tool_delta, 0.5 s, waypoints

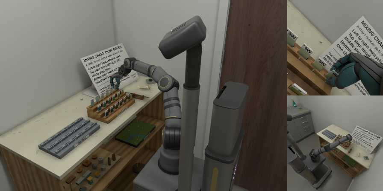R -201 638 1353, -8 100 4, -82 -9 57, 17, tips 13 25 105, 18 54 105, 3 54 105. Base. Camera 1535, -1 46 89, 100 3 0

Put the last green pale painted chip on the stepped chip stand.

R500451439503500498518t500489500i500511500m500512500
